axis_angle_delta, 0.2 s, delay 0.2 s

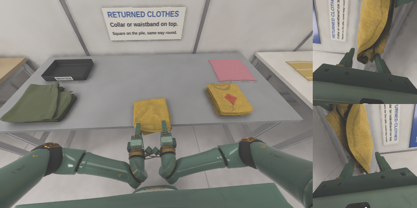R 413 -62 28, 98 1 -21, 21 0 98, 60. L 408 65 26, 98 -1 -22, -22 0 -98, 60. Base. Head -4 52. Camera 135 -5 586, 61 -4 -79, -7 -100 0

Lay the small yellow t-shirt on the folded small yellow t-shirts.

right position: 0.1 0.0 -0.2; rotation: -0.70 0.09 -0.71 0.5; gripper: 1.2
left position: 0.0 0.0 -0.2; rotation: 0.00 0.04 -1.00 0.5; gripper: 0.7
base: 0.0 0.0 0.0
